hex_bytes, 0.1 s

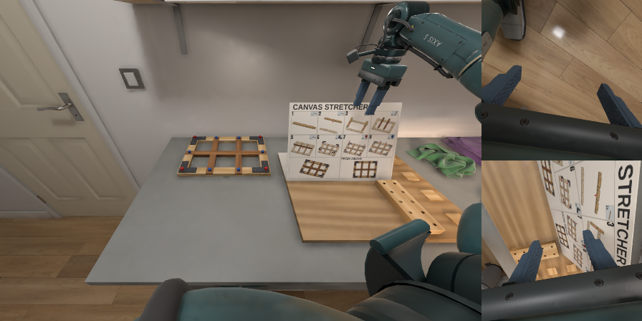R 386 200 515, 1 100 0, -1 0 100, 60. L -344 939 -220, 0 100 1, -94 1 -35, 110. Base. Head -20 39. Camera 1341, 0 63 77, 100 0 0

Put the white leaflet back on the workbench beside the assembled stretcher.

7F184580F7B9800801757800800800800800800000800800800800800
